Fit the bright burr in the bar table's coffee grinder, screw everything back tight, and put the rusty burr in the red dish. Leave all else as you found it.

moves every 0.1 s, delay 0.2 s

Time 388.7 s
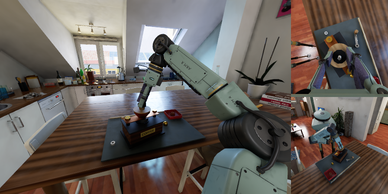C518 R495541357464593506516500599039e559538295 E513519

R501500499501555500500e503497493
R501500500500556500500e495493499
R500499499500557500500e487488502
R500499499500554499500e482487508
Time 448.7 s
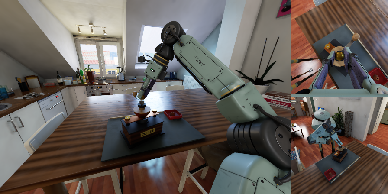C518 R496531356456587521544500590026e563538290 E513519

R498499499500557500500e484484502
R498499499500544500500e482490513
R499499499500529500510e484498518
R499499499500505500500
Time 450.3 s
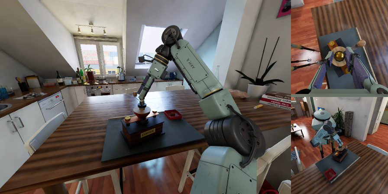C518 R496531356452588499499501600034e556543303 E513519

R500500498500552499500e522488463
R500501498500559499500e515493474
R500501498500558500492e504494488
R499501498500559500500e494486492
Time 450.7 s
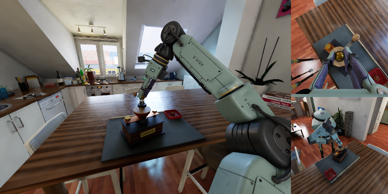C518 R496531356457588521544500590026e563538291 E513519

R499501498500557500500e484482500
R499500498500546500500e481489511
R499500498500529500510e484498517
R499500498500506500500
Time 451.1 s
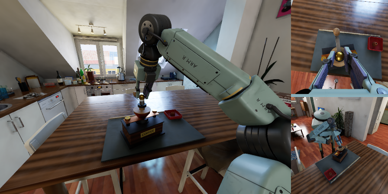C518 R495531356487587547596500526026e562534287 E513519

R500500499500485500500
R501500500499464500500e512529517
R501500501499449500500
R501501502500443500500e507529517
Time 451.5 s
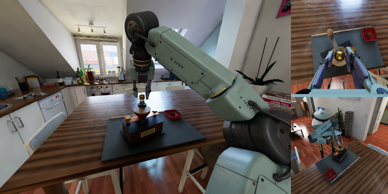C518 R495531356494587548599500513036e559535292 E513519

R501501501500442500500e500515511
R501500501500442500500e491503512
R500500502500444500500e482497516
R500499502500455500500e482489509
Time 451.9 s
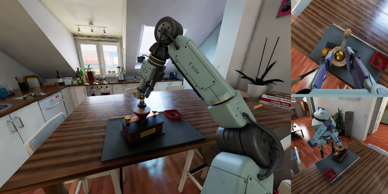C518 R496531356462588529560500580036e562547300 E513519

R500499501500469500500e487482498
R501499499501485500500
hold
R500501501
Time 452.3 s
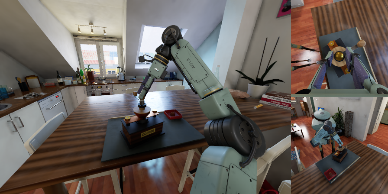C518 R496531356452588498498501600036e555543303 E513519

hold
hold
hold
R501500499500510500483
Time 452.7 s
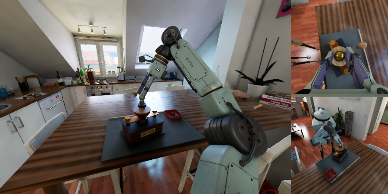C518 R496531357452587497494500600036e555542303 E513519

R501500499500522500500e516494479
R501500498500538500500
R500501498500550500500e522489464
R499501499500557499500e515493475
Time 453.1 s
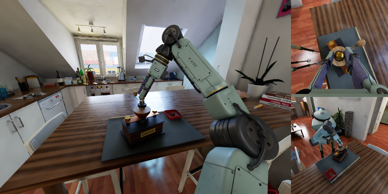C518 R496531356452588505509500600029e558541298 E513519

R499501499500559500500e504492486
R498502499500558500500e494488494
R498502500500556500504e485484501
R499501500500545500500e482488510
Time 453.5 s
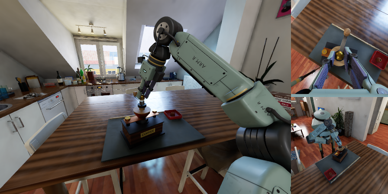C518 R496531356470588538577500563026e565537287 E513519

R499501500500529500510e485497515
R500501500500506500500
R500500500500484500500e506517512
R502500500499463500500
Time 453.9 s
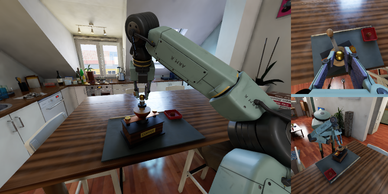C518 R495531356499587549600500504029e559533290 E513519

R501500501499448500500
R501501502499442500500e506530519
R501501502500442500500e499515513
R501500501500440500500e492504511
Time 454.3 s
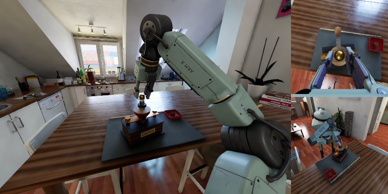C518 R496531356477588542587500549036e562543297 E513519

R500499501500444500500e482497516
R500499502500455500500e481489510
R499500501500470500484e488482497
R500500499501495500500
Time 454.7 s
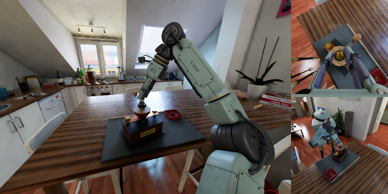C518 R496531356453588510522501598036e559547303 E513519

R501500499501517500500e514490478
R501501499501537500500
R501501499500552499500e523488462
R500501498500558499500e514493475
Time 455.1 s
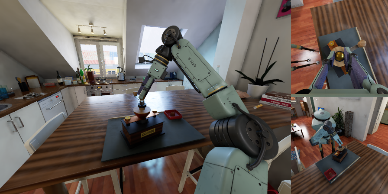C518 R496531356452587504508500600026e558541299 E513519

R500501498500560499493e505494487
R499501498500560500504e494487492
R499501499500557500500e485483499
R499501499500544500500e482489510
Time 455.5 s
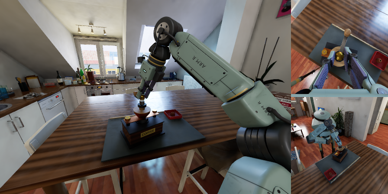C518 R496531356470588537577500564025e565537287 E513519

R499501499500528500510e486498516
R500501499500507500500
R500500500500485500500e506517512
R502500500500464500500
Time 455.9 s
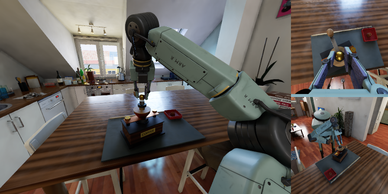C518 R495532356498588548600499504029e558533290 E513519

R501500501499449500500
R502500502499443500500e506528517
R501500501500440500500e500516513
R501500501500441500500e491506514
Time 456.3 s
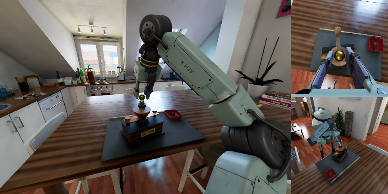C518 R496532356478588542588500547035e562543296 E513519

R500500501500444500500e482499517
R499500502500456500500e482489509
R500500501500471500500e488482497
R501499499501485500500
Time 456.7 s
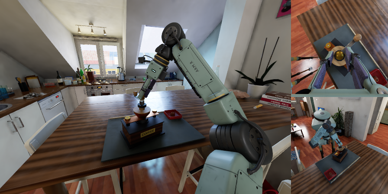C518 R496532356453588509520500598035e559547303 E513519

Re499494497
hold
hold
R500500500500500500500
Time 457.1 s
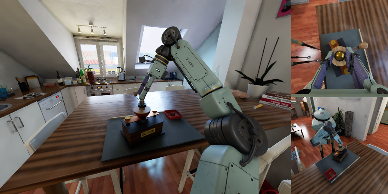C518 R496531356452587497493500600035e555542302 E513519

hold
R499501500500505500484
R499501501499515500500
R500500500500529500500
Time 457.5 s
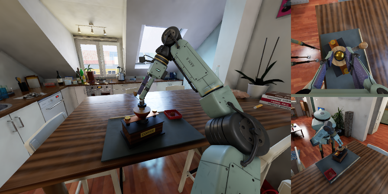C518 R496531356452588497494500600035e555542302 E513519

R500500499500545500500e523489464
R500500499500555500500e519491468
R499500499500560499500e510493480
R499500499500559499500e499491492
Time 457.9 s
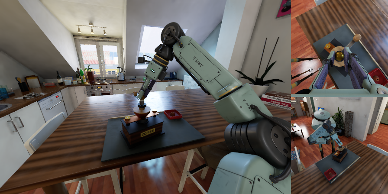C518 R496531356456588521543500590025e562539293 E513519

R499500499500560500500e489482494
R499500499501551500500e483483502
R499500500501539500500e482490511
R499500500500518500511e489501515
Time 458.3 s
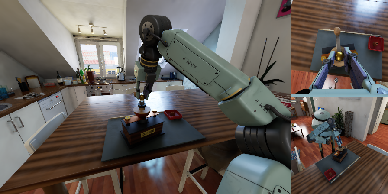C518 R495532356487588546596500527025e563535287 E513519

R499500500499496500500
R500500500499474500500
R502500500500455500500e512534520
R502500501500445500500e509534521
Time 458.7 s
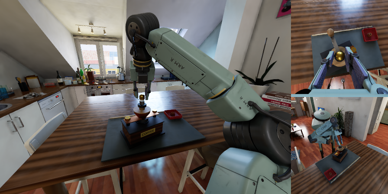C518 R495532356493588548599500514035e559535292 E513519

R501501502499443500500e502521515
R500500502500441500500e494511514
R501500502500441500500e485502516
R501500502500448501500e482493513
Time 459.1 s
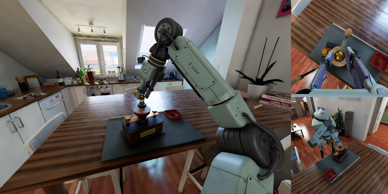C518 R496532356462588528560500580036e562547299 E513519

R499500501500462500500e485483502
R499499499501483500483e495482491
R500499499501506500500
R501500499500528500500
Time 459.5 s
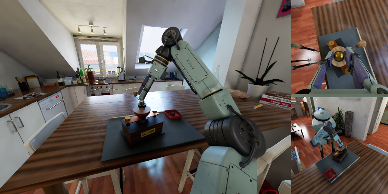C518 R496532357452587498498501600036e556544303 E513519

R501501499500546499500
R499501499500557499500e520486462
R499501500500560500500e510493479
R499501500500552500500e501496494
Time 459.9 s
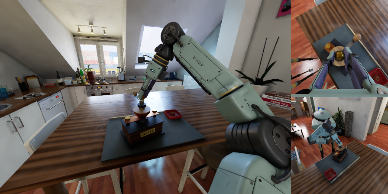C518 R496532356457588521543500590026e562539293 E513519

R498500501500538500500e495495501
R498500501500525500500
R499500502500512501500
R499500501500505501500
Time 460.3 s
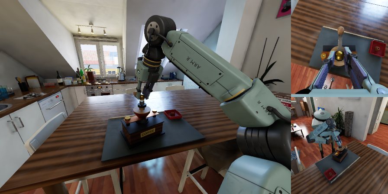C518 R496532356479588543589499545025e564536287 E513519

hold
hold
R499500501500513501500e495500507
R499500501500523501500e492495506
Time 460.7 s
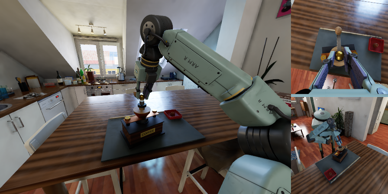C518 R495532356481588544592499540025e563535286 E513519

R499500501500518500504
R499500500500508500500
hold
hold
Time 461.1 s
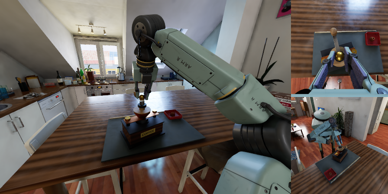C518 R495532356490587547598500521026e561534288 E513519

hold
hold
R500500500500501500515
hold
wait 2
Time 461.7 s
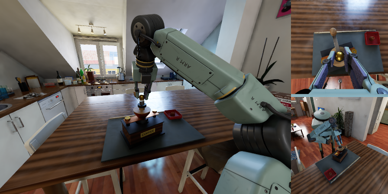C518 R495532356491587548598500520026e561533287 E513519

R500500500
hold
R500496500
R500489500e494498505
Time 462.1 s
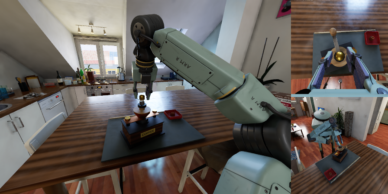C518 R495532356491587548598500519041e561533287 E513519

R500481497500499500500e491499510
R500475494500497500500e489499511
R502473482501492501500e495501506
R504475466503485501500e507505497
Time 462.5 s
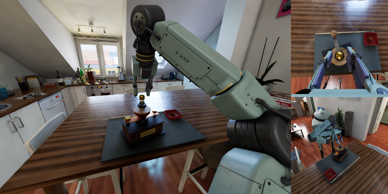C518 R495526355490587548598500520041e559533289 E513519

R506481455504481501519e517508490
R507487450504478502500e523508480
R505493457503480502500e521509482
R503497470502486501500e514507487
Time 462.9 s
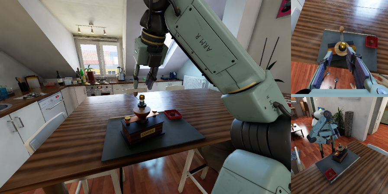C518 R497516340478585548591500542044e561534289 E513519

R501499483501492500500e508503491
Re503500494
hold
hold
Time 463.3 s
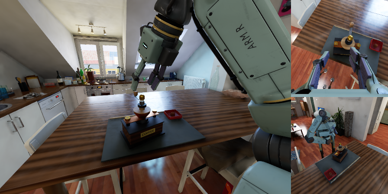C518 R498515329468583546582499557060e568537282 E513519

hold
hold
hold
hold
